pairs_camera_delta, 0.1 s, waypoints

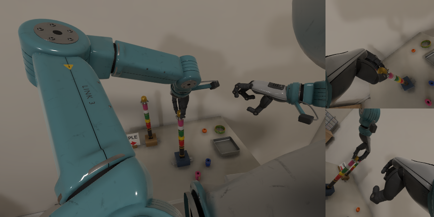R 275 -16 572, -40 47 79, -66 -74 11, 30, tips 16 16 107, 16 78 107, 6 44 74. L 68 15 615, 9 84 54, 25 50 -83, 16, tips 16 -32 124, 24 -64 125, 6 -63 125. Base. Camera 635, -9 -83 -55

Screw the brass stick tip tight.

R: position x=-1 y=+0 z=+0 rotation rx=+0.0 ry=+0.1 rz=+0.0 grip=-1 thumb thumb_x=+0 thumb_y=+0 thumb_z=+0 index index_x=+0 index_y=+0 index_z=+0 middle middle_x=+0 middle_y=+0 middle_z=-1 | L: position x=-2 y=+0 z=+0 rotation rx=+1.6 ry=+12.2 rz=+7.9 grip=-14 thumb thumb_x=+0 thumb_y=-19 thumb_z=-7 index index_x=-2 index_y=+9 index_z=-3 middle middle_x=+0 middle_y=+9 middle_z=-4 | base forward=-1 left=+0 turn_left=+0.0
